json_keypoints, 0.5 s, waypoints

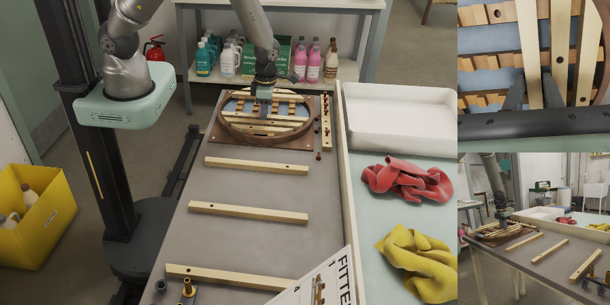R 467 49 45, 0 0 -100, 0 -100 0, 26. Base. Camera 545 -972 703, -15 77 -62, 98 17 -2
{"arm": {"points": [467.0, 48.5, 165.0, 466.8, 71.6, 45.0, 466.9, 25.6, 45.0]}, "base": [0.0, 0.0, 0.000]}

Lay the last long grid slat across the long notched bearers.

{"arm": {"points": [466.3, -5.2, 210.1, 469.9, 17.5, 90.1, 462.7, -27.9, 90.1]}, "base": [0.0, -0.3, 0.000]}
